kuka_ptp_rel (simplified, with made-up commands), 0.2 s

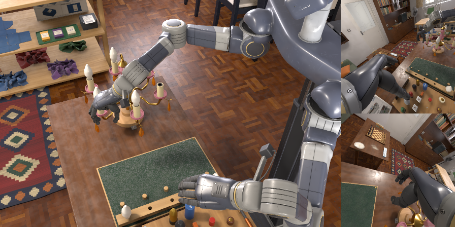R joints 27 88 -83 70 52 -78 64, 664 -168 266, 1 -1 -100, 95 -32 1, 46, tips 14 17 124, 24 77 126, 6 77 125, -10 40 66, -21 39 59. L joints 50 72 -19 79 85 -111 -6, 486 310 432, -7 -41 -91, -85 50 -16, 96, tips 15 12 123, 21 -106 124, 4 -106 125, -13 -107 122, -28 -104 102. Torso joints 640. Base. Camera 733 751 1217, -22 -66 -72, -95 32 0

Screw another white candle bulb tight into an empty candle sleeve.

R: PTP_REL {A1 -4.46, A2 -2.17, A3 -0.80, A4 -1.71, A5 -1.10, A6 3.19, A7 -1.78}
